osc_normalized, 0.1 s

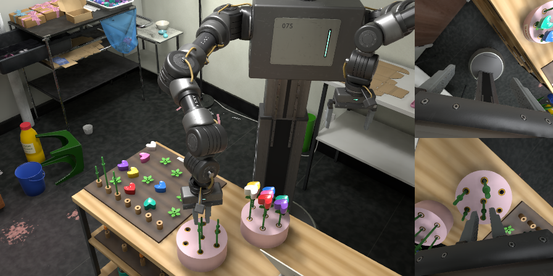R 637 -305 149, 0 0 -100, 26 -97 0, 22. L 365 131 321, 0 0 -100, 0 -100 0, 110. Camera 1430 -232 1043, -80 -6 -60, -7 100 0

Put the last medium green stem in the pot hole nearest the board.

[-0.029, -0.045, 0.075, 0.001, -0.001, -0.007, 0.59, 0.000, 0.000, 0.000, 0.000, 0.000, 0.000, -1.00]
